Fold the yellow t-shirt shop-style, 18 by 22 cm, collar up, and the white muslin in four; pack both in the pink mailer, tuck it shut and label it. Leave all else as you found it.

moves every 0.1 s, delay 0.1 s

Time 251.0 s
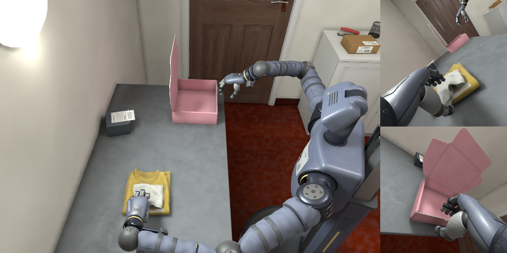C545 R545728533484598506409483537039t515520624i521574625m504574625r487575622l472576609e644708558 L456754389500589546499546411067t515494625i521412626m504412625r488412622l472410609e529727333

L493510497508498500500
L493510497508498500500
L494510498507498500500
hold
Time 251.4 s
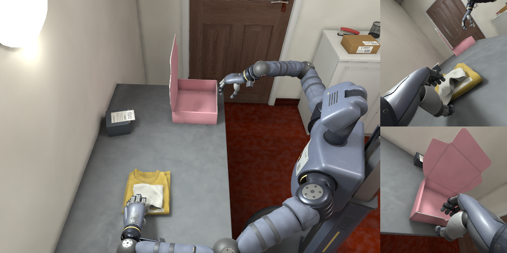C545 R545728533484598506409483537039t515520624i521574625m504574625r487575622l472576609e644708558 L453758388499582557501557418066t515494625i521413626m504413625r488412622l472410609e528730337

L499502500501500500500
hold
hold
L499500502i500499500r500501500l500501500
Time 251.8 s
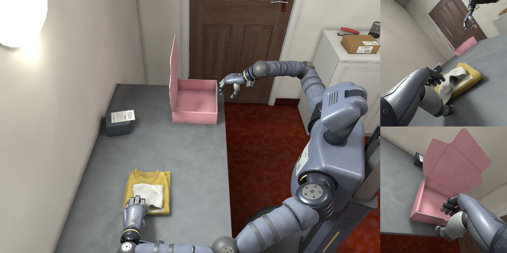C545 R545728533484598506409483537039t515520624i521574625m504574625r487575622l472576609e644708558 L453759388498581559502559419066t515494625i521413626m504413625r488412622l472410609e528731339

L498500504t500496500i500501500m500501500
L498501506t500499500
L498501507t500495500m500502500r500501500
L498500507t500490500i500504500m500503500
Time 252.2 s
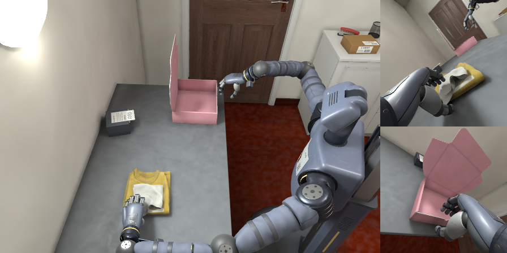C545 R545728533484598506409483537039t515520624i521574625m504574625r487575622l472576609e644708558 L452759390499581559502559419064t515492625i521413626m504413625r488413622l472411609e527731340

L498500507t500499500i500500499m500501500r500502500l500501500
L499500507t500503500i500501500r500501500
L499499506t500502500i500503500m500503500r500504500l500504500
L499497502t500495499i500503500m500502499r500507500l500507500
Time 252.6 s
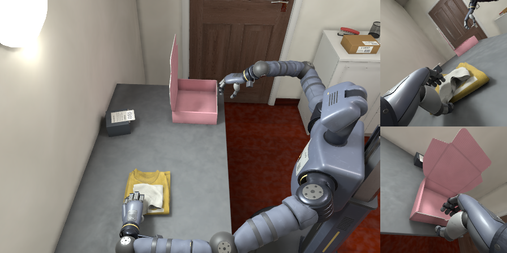C545 R545728533484598506409483537039t515520624i521574625m504574625r487575622l472576609e644708558 L451759393499581559502559419060t515490625i521415625m504415625r488414622l472412609e526731342

L499494498t500498500m500503500r500503500l500504500
L500492497t500499500i500501500r500506500l500505500
L499491498t500494500i500505500m500503500r500505500l500504500
L498492500t500496500m500505500
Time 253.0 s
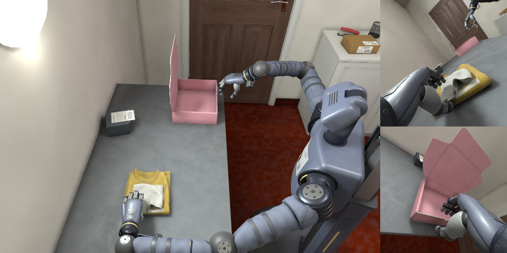C545 R545728533484598506409483537039t515520624i521574625m504574625r487575622l472576609e644708558 L451757393499581559502559419054t515487624i521418625m504418625r488421622l472419609e526730342

L497493501t500496500i500505500m500505500r500505500l500505500
L497495502499500500500t500496500i500505500m500505500
L496497503i500505500m500505500r500505500l500505500
L496498504498500500500t500496500i500505500m500505500
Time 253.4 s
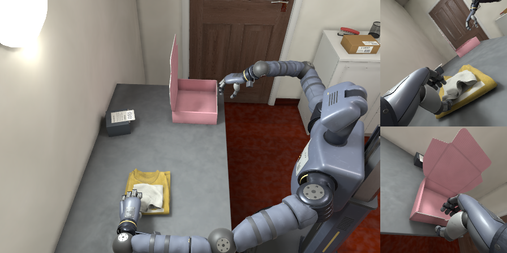C545 R545728533484598506409483537039t515520624i521574625m504574625r487575622l472576609e644708558 L449754393498581558502558419041t515481624i521425625m504424625r488427622l472425609e525728344

L495499505496500500500t500496500i500505500m500505500r500504500l500504500
L495499505495500500500t500496500i500505500m500505500
L496500506494500500500t500496500i500505500m500505500r500503500l500504500
L496501505493500500500t500498500i500501500m500501500r500503500l500503500
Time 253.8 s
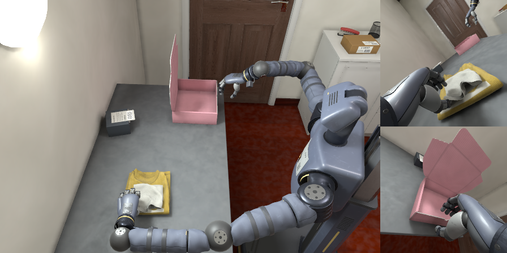C545 R545728533484598506409483537039t515520624i521574625m504574625r487575622l472576609e644708558 L447754395499584554502554416031t515476624i521431625m504431625r488431622l472429609e522725349

L496501504494500500500t500495499i500503500m500501500r500506500l500506500
L498501503496500500500t500498500i500501500m500501500r500501500l501500500
Lt500495499i500503499r500504500l500504500
Lt499500500i500499500r500498500l500498500
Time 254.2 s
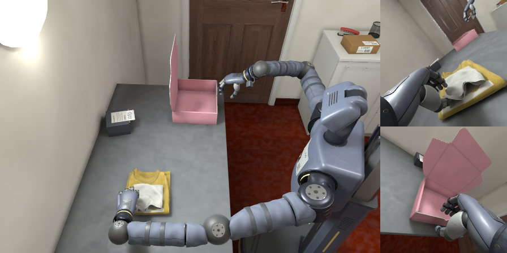C545 R545728533484599506409483537039t515520624i521574625m504574625r487575622l472576609e644708558 L446755397499588547502547412024t516473624i521434625m504433625r488435622l473433609e521722353

Li500499500l500498500
Lt500499501i500501501m500503500r500499500l500499500
L501500500500499500500t500497500i500502500m500501500r500504500l500504500
L502501499500498500500t500498500i500503500m500503500l500503500
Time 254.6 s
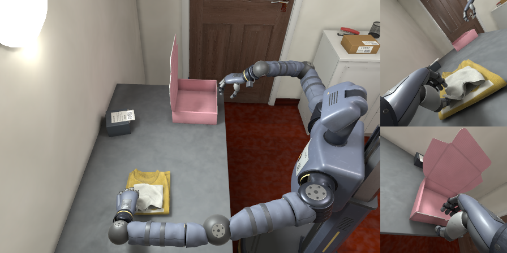C545 R545728533484599506409483537039t515520624i521574625m504574625r487575622l472576609e644708558 L446755397499588547502547412022t515472624i521434626m504435625r488434622l472432609e521722353

L502501497500498500500t500498500m500501500r500506500l500506500
L502501498500498500500t501493498i500504499m500502499l500504500
L502501498500497500500t500496500i500505500m500505500
L502502499t500497500r500503500l500503500
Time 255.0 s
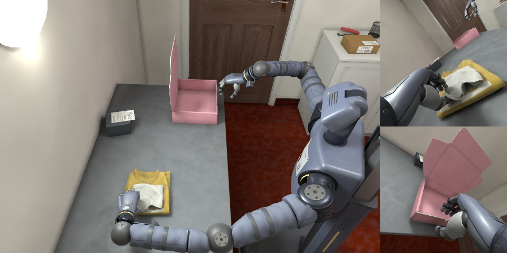C545 R545728533484599506409483537039t515520624i521574625m504574625r487575622l472576609e644708558 L447755396497588547505547412014t516466623i521438625m504437625r488441622l472439609e523725347

L501501498501498500500t499499501i500504500l500503500
L500501498501498500500t500497500i500505500m500505500r500506500l500505500
L500501498500498500500t500496500i500505500m500505500r500506500l500505500
L500500499t500496500i500505500m500505500r500506499l500505500
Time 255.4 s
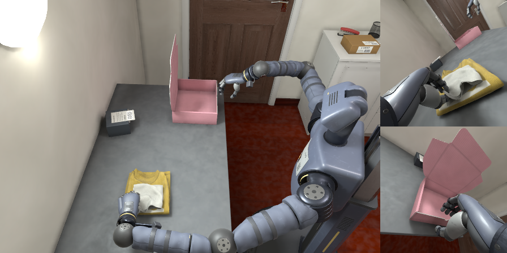C545 R545728533484599506409483537039t515520624i521574625m504574625r487575622l472576609e644708558 L447756395496588547508547412006t515464624i521444625m504443625r488445622l472443609e525727343

Lt500496500i500505500m500505500r500506499l501505500
Lt500496500i500505500m500505500l501505500
Lt500496500i500506499m500505500r500503500l500504500
Lt500495500m500505500
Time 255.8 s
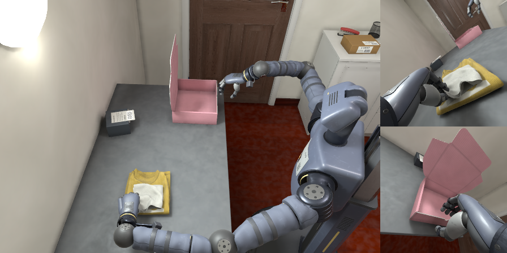C545 R545728533484599506409483537039t515520624i521574625m504574625r487575622l472576609e644708558 L447756395495588547508547412000t515461625i521448626m504449626r488452621l473449609e525727342

L499500500499499500500t500493500
L497500500499497500500t500492499
L497499500499497500500m500502499
L497500500498497500500t501486496i499509497m501504498
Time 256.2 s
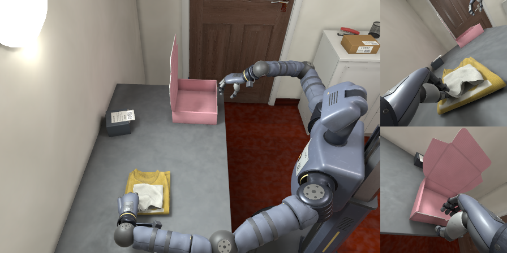C545 R545728533484598506409483537039t515520624i521574625m504574625r487575622l472576609e644708558 L446756395494589546511546412000t514460626i522449626m504452626r488453621l472451609e525727342

L496500500498496500500t502479493i498513495m501506497
L495500500498495500500t502477491i498514494
L496500500498496500500
L496500500498496500500
